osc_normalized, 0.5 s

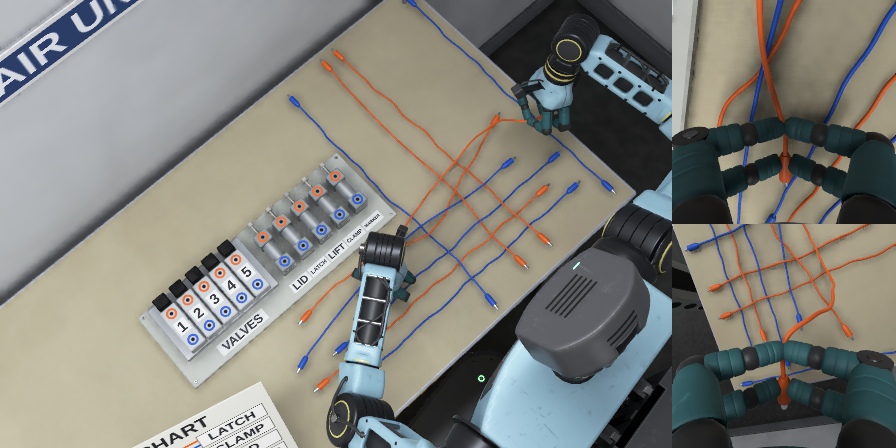R 352 -427 189, -3 31 -95, 89 -43 -17, 0, tips 19 -6 108, 19 6 108, -19 10 107, -19 -10 108. L 407 -30 17, 0 -2 -100, -97 -22 0, 0, tips 19 7 108, 19 -7 107, -19 -9 107, -19 11 108. Base. Camera 133 336 1703, 24 -22 -94, -77 -64 -4

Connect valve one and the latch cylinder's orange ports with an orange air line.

[0.013, 0.007, 0.020, 0.001, 0.002, -0.028, 1.00, 0.000, 0.000, 0.000, 0.000, 0.000, 0.000, 0.000, 0.000, 0.000, 0.000, 0.000, 0.000, 0.021, 0.019, 0.074, -0.002, 0.005, 0.040, 0.99, 0.000, 0.000, 0.000, 0.000, 0.000, 0.000, 0.000, 0.000, 0.000, 0.000, 0.000, 0.000, 0.000, 0.000, 0.000]
